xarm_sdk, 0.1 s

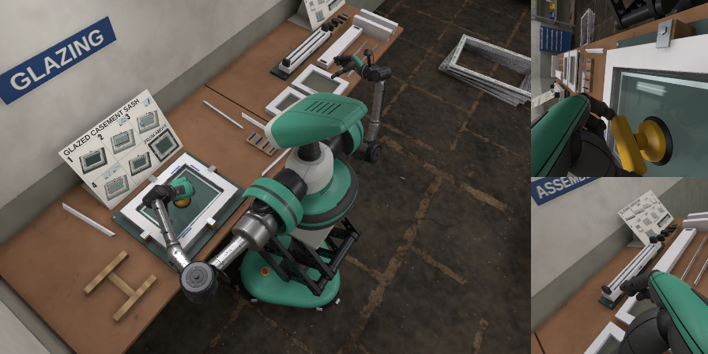R 252 -527 303, 78 35 -52, 41 -91 0, 96, tips 15 -12 123, 21 106 124, 4 106 125, -13 107 122, -28 104 102. L 425 277 113, 52 -18 -83, 49 86 12, 53, tips 16 -2 126, 14 -94 126, 6 -45 62, -10 -43 56, -22 -42 51. Base. Camera -185 644 1263, 29 -46 -84, -80 -60 5
right.set_servo_cartesian([251.9, -526.8, 302.8, 179.7, -58.6, 24.6])
right.set_gripper_position(850)
right.move_thumb(14.9, -12.0, 123.1)
right.move_index(21.1, 105.6, 124.2)
right.move_middle(3.9, 106.3, 125.3)
right.move_ring(-12.6, 106.7, 121.6)
right.move_little(-28.1, 104.4, 102.2)
left.set_servo_cartesian([424.9, 276.9, 112.9, 172.1, 32.8, 146.2])
left.set_gripper_position(471)
left.move_thumb(16.4, -1.7, 125.6)
left.move_index(14.4, -94.5, 126.5)
left.move_middle(6.0, -45.3, 62.3)
left.move_ring(-9.9, -42.9, 56.0)
left.move_little(-21.9, -42.1, 50.8)
base.move(0.0, 0.0, 0.0)

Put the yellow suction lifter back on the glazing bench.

right.set_servo_cartesian([252.7, -526.6, 303.1, 179.6, -58.6, 24.7])
left.set_servo_cartesian([425.6, 277.9, 108.4, 170.3, 32.4, 145.8])
left.set_gripper_position(341)
left.move_thumb(16.6, -44.7, 120.6)
left.move_index(18.1, -54.6, 124.2)
left.move_middle(6.1, -44.9, 62.7)
left.move_ring(-10.1, -42.7, 55.9)
left.move_little(-21.6, -42.1, 50.7)
base.move(-0.1, -0.2, 0.0)
